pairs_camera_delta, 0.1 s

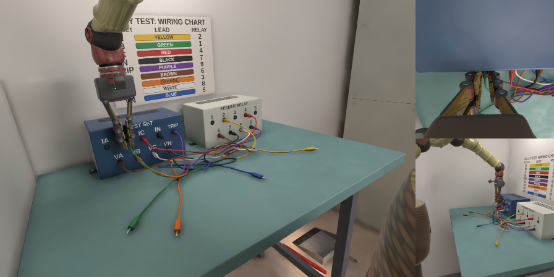R -231 7 654, 9 95 31, 84 -24 49, 11. Base. Camera 309, -7 -94 -32

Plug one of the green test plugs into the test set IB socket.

position x=+0 y=-1 z=-1 rotation rx=-0.1 ry=+0.0 rz=-0.1 grip=+11 | base forward=+0 left=+0 turn_left=+0.0
